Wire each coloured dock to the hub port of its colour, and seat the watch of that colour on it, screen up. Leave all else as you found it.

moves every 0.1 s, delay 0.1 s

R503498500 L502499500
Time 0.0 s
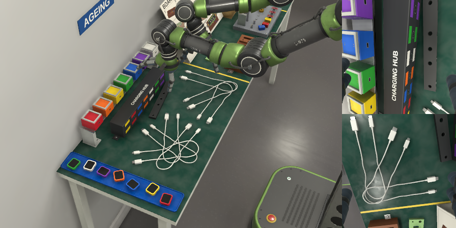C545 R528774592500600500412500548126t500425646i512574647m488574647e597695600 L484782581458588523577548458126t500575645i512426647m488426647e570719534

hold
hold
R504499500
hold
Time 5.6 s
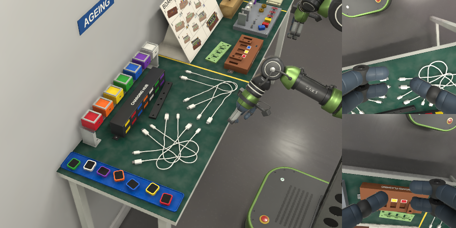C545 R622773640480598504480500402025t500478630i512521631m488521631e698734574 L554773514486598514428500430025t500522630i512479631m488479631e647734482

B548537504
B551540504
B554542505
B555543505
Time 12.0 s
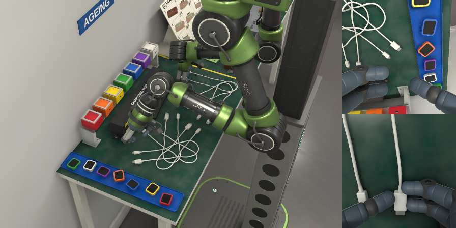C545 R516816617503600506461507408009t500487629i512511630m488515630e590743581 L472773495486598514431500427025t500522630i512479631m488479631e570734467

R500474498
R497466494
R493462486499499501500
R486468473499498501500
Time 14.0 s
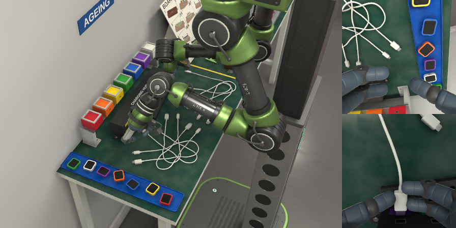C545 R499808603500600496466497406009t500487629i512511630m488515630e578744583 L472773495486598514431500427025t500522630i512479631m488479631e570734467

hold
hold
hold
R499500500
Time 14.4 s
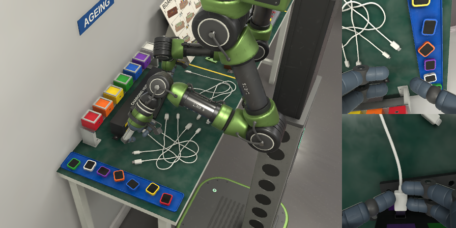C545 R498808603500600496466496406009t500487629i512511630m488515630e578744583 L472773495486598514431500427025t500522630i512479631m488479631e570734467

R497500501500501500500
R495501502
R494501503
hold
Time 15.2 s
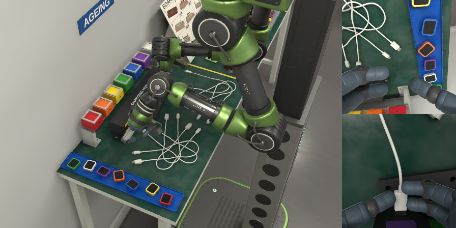C545 R497808604500600496465496406009t500488629i512511630m488515631e576743583 L472773495486598514431500427025t500522630i512479631m488479631e570734467

R495499503t500505497i500496498m500495498
R492498504t500507496i500495497m500494497
R489498506
R488498506
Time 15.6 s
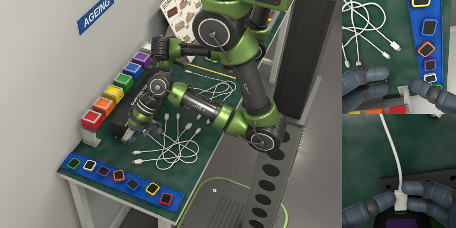C545 R495808605500600496465496406008t500488628i512511630m488515631e574743583 L472773495485598514431500427025t500522630i512479631m488479631e570734467

R490498505
hold
R491498504500500501500
hold
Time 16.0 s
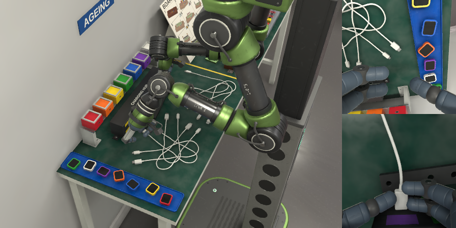C545 R495808605501600496465496406008t500488628i512512630m488516631e573743583 L472773495485598514431500428025t500522630i512479631m488479631e570734467

hold
R497498501
R501498499
R502498499t500502498i500497498m500496498
R501498500t500496500i500503500m500500499
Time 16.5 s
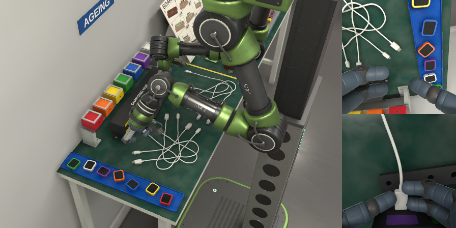C545 R495808605500600496466496406008t500488628i512512630m488516631e574743583 L472773495486598514431500427025t500522630i512479631m488479631e570734467

Rt500492501i500507500m500503500
Rt500492501i500508501m500503500
R501499500i500507501m500503500
hold
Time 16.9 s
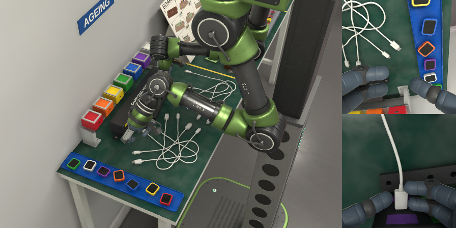C545 R495808605500600496465496406020t500481629i512518630m488518631e574743583 L472773495486598514431500427025t500522630i512479631m488479631e570734467

Ri500501500m500501500
R501500500
Ri500499500
R502497500
R505485498t500503499i500498499m500498499
R511473498t500501500i500499500m500499500
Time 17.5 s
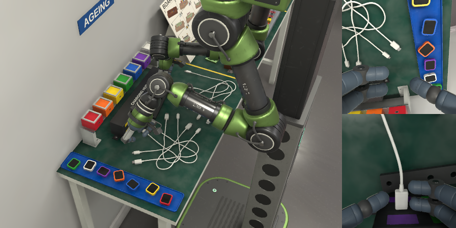C545 R496807605500600496465496406022t500480629i512519631m488519631e575743583 L472773495486598514431500427025t500522630i512479631m488479631e570734467

R524470507502500500500
R537477521503500499500
R546489538505501499500
R548499550506501499500
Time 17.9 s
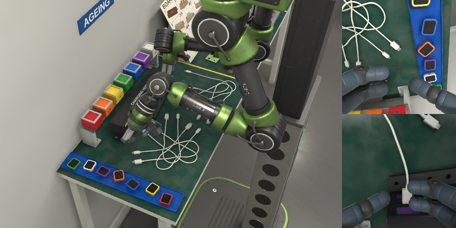C545 R503799608501600498465498406021t500481629i512518631m488519631e584744582 L472773495486598514431500428025t500522630i512479631m488479631e570734467

R546509553506502499500
R540516549506501498500
R528525535505501499500
R517530521504500499500
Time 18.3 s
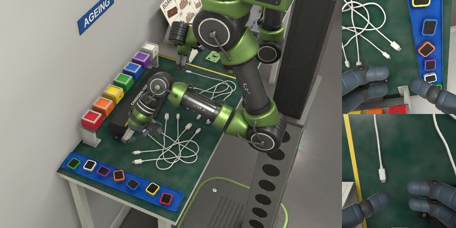C545 R518802625502600503464504407021t500481629i512518631m488519631e592743579 L472773495486598514431500427025t500522630i512479631m488479631e570734467

R508525509
hold
hold
hold
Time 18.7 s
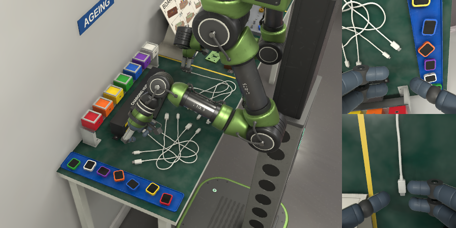C545 R521809629503600506464507407021t500481629i512518631m488519631e592743578 L472773495486598514431500427025t500522630i512479631m488479631e570734467

hold
R500508499500501500500
R499516498501502500500
R499519498
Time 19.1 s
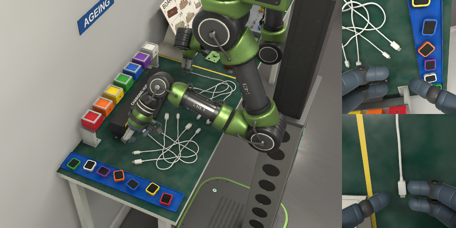C545 R521812629503600506463507407021t500481629i512518631m488519631e592743578 L472773495486598514431500427025t500522630i512479631m488479631e570734467

R500517499
R501513499
R501509500
hold
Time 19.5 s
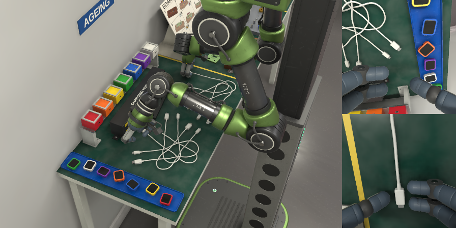C545 R520817628503600507462508408021t500481629i512518630m488519630e591743579 L472773495486598514431500427025t500522630i512479631m488479631e570734467

hold
hold
Rt500504500i500496500m500496500
Rt500505500
hold
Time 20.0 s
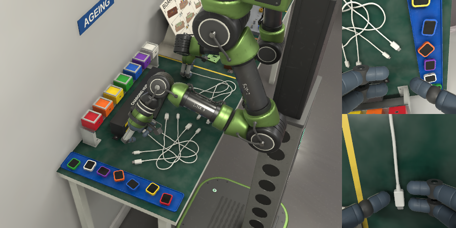C545 R520817628502600507462507408016t500483629i512516630m488516630e591743579 L472773495486598514431500427025t500522630i512479631m488479631e570734467

Rt500505500i500496501m500496501
Rt500505500i500496501m500496501
Ri500496501m500496501
R501502500t500505500i500495500m500495500
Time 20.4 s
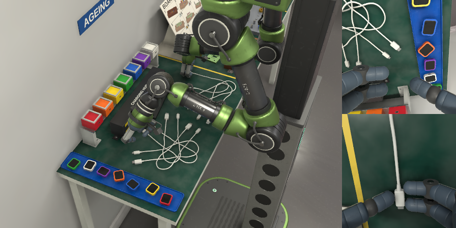C545 R520817628502600507462507408008t500488630i512513631m488513631e591743579 L472773495486598514431500427025t500522630i512479631m488479631e570734467

Rt500501499i500500499m500499499
Rt500503498i500499499m500498499
hold
Rt500503498i500498499
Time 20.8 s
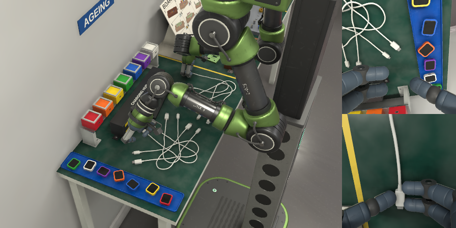C545 R520817628503600507462508408007t500488629i512512630m488513630e591743579 L472773495486598514431500427025t500522630i512479631m488479631e570734467

hold
hold
R501497500t500503499m500497500
R501491500
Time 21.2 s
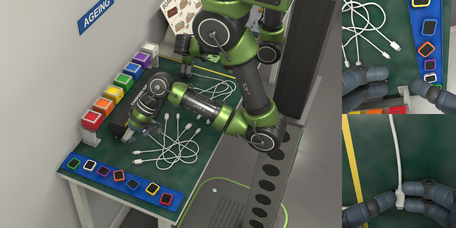C545 R520817628502600507463507408006t500489629i512512630m488512630e591743579 L472773495486598514431500427025t500522630i512479631m488479631e570734467

R500480500i500498500m500498499
R500469500t500502499
R500455500
R499445499500500499500
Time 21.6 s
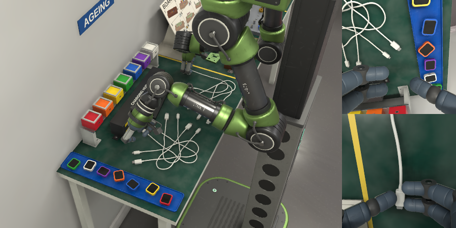C545 R520808628503600507462507408006t500489629i512512630m488512630e592743578 L472773496486598514431500427025t500522630i512479631m488479631e570734467

R491439495
R479440488500500498500
R462453479t500503498i500498499
R449468471500499498500m500497499
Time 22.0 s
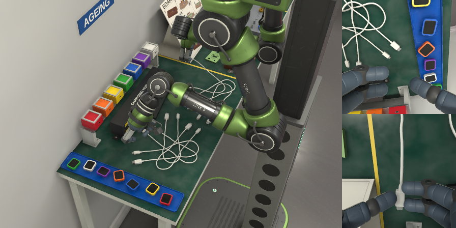C545 R514789625504600507463508408006t500489629i512512630m488512630e588743581 L472773495485598514431500427025t500522630i512479631m488479631e570734467

R440481466500499498500
R437488465t500503499
R441497469500500499500t500502499m500498499
R448507476500500499500
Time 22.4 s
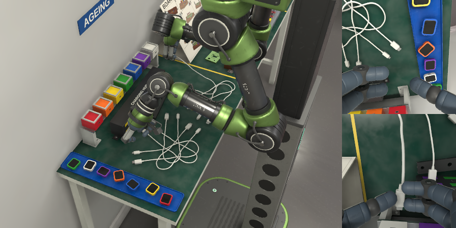C545 R497784616506600508464509407006t500489629i512512630m488512630e569743584 L472773495486598513431500427025t500522630i512479631m488479631e570734467

R461518486
R474524495
R487520500t500503499m500497499
Ri500497499
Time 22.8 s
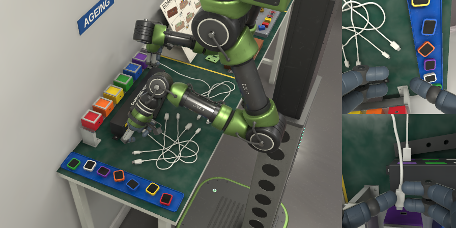C545 R483790611507599508464510407006t500489629i512512630m488512630e559741584 L471773495486598514431500427025t500522630i512479631m488479631e570734467

Ri500498499
Rt500502499m500498499
hold
hold
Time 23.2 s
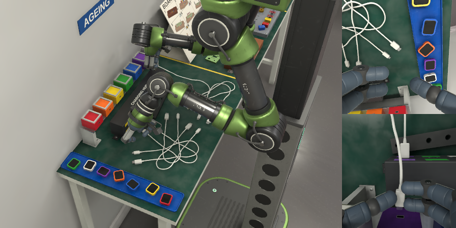C545 R483792611507599508464510407006t500489629i512511630m488512630e559741584 L472773495486598514431500427025t500522630i512479631m488479631e570734467

R499499502498498499500
R497498503496496499500
R496498503494494498500
R496498503494494498500
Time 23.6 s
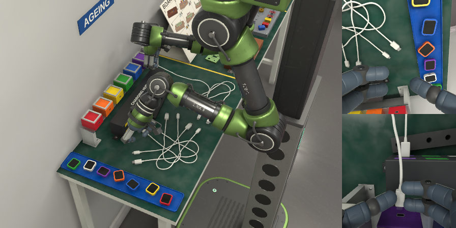C545 R482791612508600505467507406006t500489629i512511630m488512630e558741585 L472773495486598514431500427025t500522630i512479631m488479631e570734467

R496499503496495499500
R496500502
R496501502499499500500
R497500502
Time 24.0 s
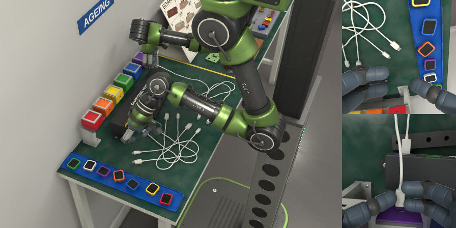C545 R480791613509600501471504404006t500489629i512511630m488512630e556740585 L472773495486598514431500427025t500522630i512479631m488479631e570734467

R497500502
hold
Rt500503499m500497499
Rt500503498i500497498
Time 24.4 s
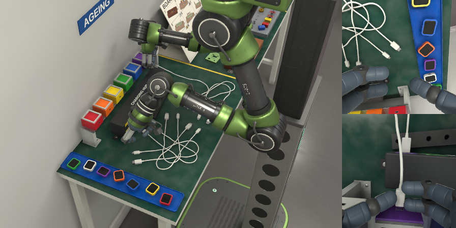C545 R480792613509600501471503404006t500489629i512512630m488512630e555740586 L472773495486598514431500427025t500522630i512479631m488479631e570734467

hold
Rt500503498
R498499501500499501500t500505497i500495498m500495498
R495498503499498501500t500506496i500494497m500494497
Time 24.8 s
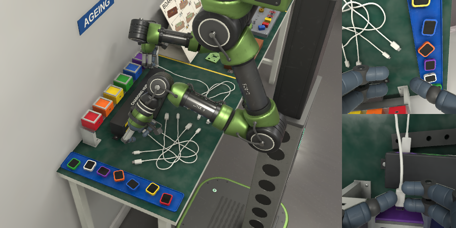C545 R480792613509600501471503404005t500489629i512512630m488512630e555740586 L472773495486598514431500427025t500522630i512479631m488479631e570734467

R493497504498497501500
R491497506497496502500t500506497
R489497507496495502500
R489496507496495503500
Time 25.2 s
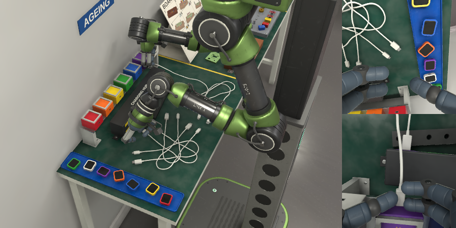C545 R479791614508600498475500403004t500490628i512512630m488512630e555740586 L472773495485598514431500427025t500522630i512479631m488479631e570734467

R487496508497496503500
hold
hold
R488497506500499501500
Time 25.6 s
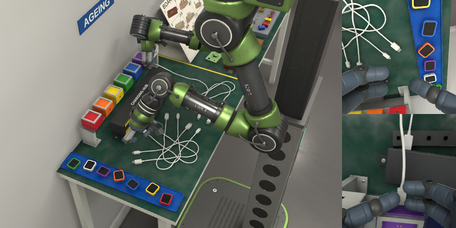C545 R479791614506600495478497402003t500493627i512513631m488513631e555740587 L473773495485598514431500428025t500522630i512479631m488479631e570734467

hold
hold
R487496505
R487494505
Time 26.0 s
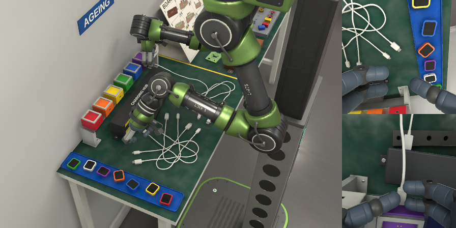C545 R479791614506600495479497402003t500493627i512513631m488513631e556740587 L472773495485598514431500428025t500522630i512479631m488479631e570734467

hold
R488494505
R494495502
R500495499i500494497m500494497
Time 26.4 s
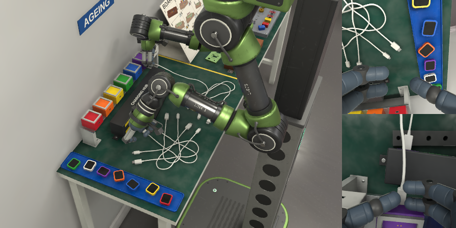C545 R479791614506600495479497402003t500493627i512513632m488513632e556740587 L472773495485598514431500427025t500522630i512479631m488479631e570734467

R501495499t500501500i500498499m500498499
R501496499t500499500i500501500m500501500
Rt500498500i500503500m500503500
Rt500496500i500504500m500505500
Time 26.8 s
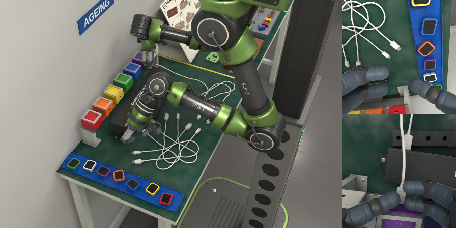C545 R479790614506600496479497402004t500492627i512514631m488514632e557741586 L471773496486598514431500427025t500522630i512479631m488479631e570734467

Rt500495500i500506500m500506500
Rt500491501m500508499
Rt500491501i500503499
hold
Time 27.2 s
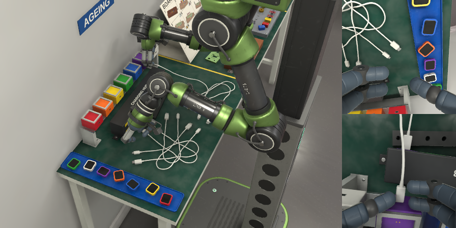C545 R479789614506600496479497402018t500484628i512519631m488521631e557741586 L472773495486598514431500427025t500522630i512479631m488479631e570734467

R501500500t500495501m500499499
Rt500496502m500497500
Rt500496502
Rm500498500
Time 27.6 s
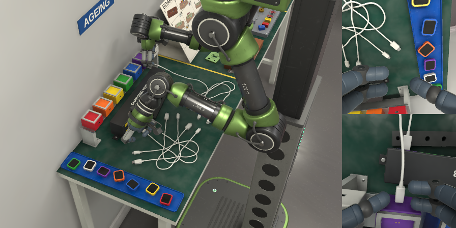C545 R479790614506600496479497402023t500480629i512519631m488520631e557741586 L472773495486598514431500427025t500522630i512479631m488479631e570734467

hold
hold
R502502499500504502500
R503505498501509504500
R504508497501513505500t500500501
